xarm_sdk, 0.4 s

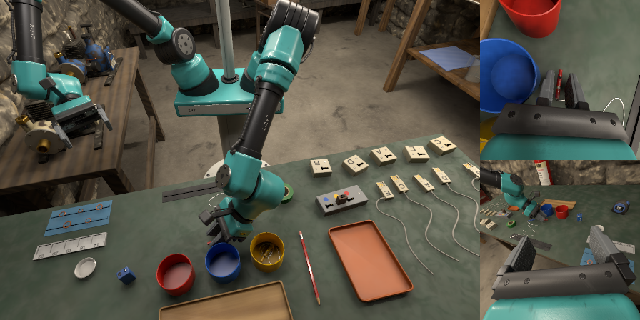R 583 -320 222, 76 62 -21, 63 -77 2, 94. L 778 7 22, 25 -62 -74, -93 -37 1, 22. Camera 1074 113 633, -68 -6 -73, -2 100 -6
right.set_servo_cartesian([582.8, -320.0, 222.5, 175.7, -78.1, 43.5])
right.set_gripper_position(850)
left.set_servo_cartesian([777.8, 7.3, 21.7, 179.6, -42.0, -67.7])
left.set_gripper_position(198)

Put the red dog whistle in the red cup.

left.set_servo_cartesian([777.9, 7.1, 21.7, 179.6, -42.0, -67.7])
left.set_gripper_position(0)
